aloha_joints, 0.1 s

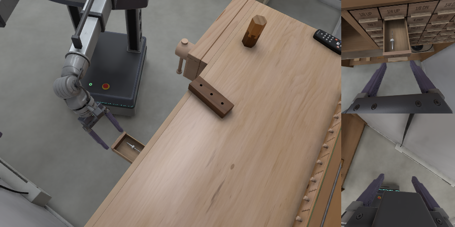R joints 0 151 192 0 -90 0, 793 -170 110, 0 0 -100, 0 -100 0, 80. L joints -1 108 146 -32 -76 -112, 765 281 152, 25 51 -82, 89 -45 0, 67. Torso joints 525. Camera 1091 452 986, -48 2 -88, -11 99 8
[-0.015, 0.108, 0.146, -0.557, -1.320, -1.952, 0.84, 0.000, 0.151, 0.192, 0.000, -1.572, 0.000, 1.00, 0.525]

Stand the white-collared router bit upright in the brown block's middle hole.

[-0.027, 0.105, 0.143, -0.558, -1.322, -1.938, 0.48, 0.000, 0.151, 0.192, 0.000, -1.572, 0.000, 1.00, 0.525]
